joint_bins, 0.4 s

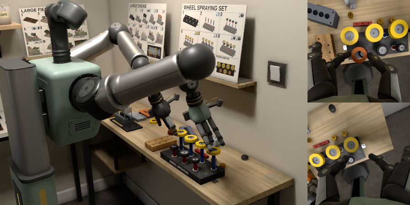R joints 132 57 -125 132 -79 0 -87, 463 -314 174, 26 -13 -96, -38 -92 2, 49, tips 0 -34 145, 23 102 129, 0 33 147, -23 98 133. L joints 115 -3 -106 112 -70 -7 -81, 458 -96 142, 40 -9 -91, -27 -96 -2, 38, tips 0 30 145, 23 -91 138, 0 -26 147, -23 -92 137. Torso joints 681. Base. Camera -371 -1229 718, 52 80 -31, 83 -56 -5

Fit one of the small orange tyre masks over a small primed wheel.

128 128 128 128 128 128 128 100 128 128 128 128 128 128 128 128 128 128 129 127 115 114 118 118 133 116 132 47 128 128 128 128 128 128 128 128 128 128 128 128 128 128 128 128
